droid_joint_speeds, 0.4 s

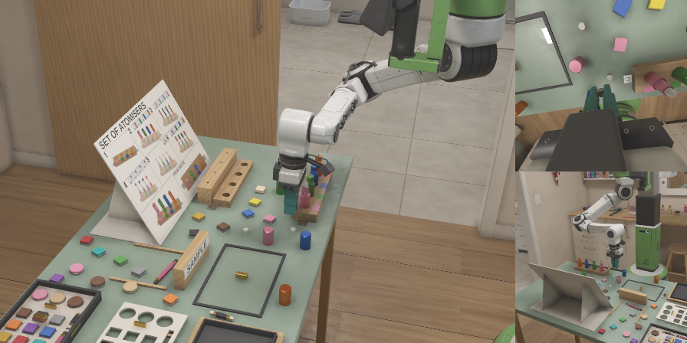R joints 48 63 -112 133 55 -94 86, 674 114 888, 1 0 -100, 6 -100 0, 12. Torso joints 494. Base. Camera 307 1515 1804, 27 -83 -49, -95 -32 2

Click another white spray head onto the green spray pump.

[0.60, 0.26, 0.02, 0.25, 0.19, 0.06, -0.38, 1.00, 0.002, 0.000, 0.000, 0.000]
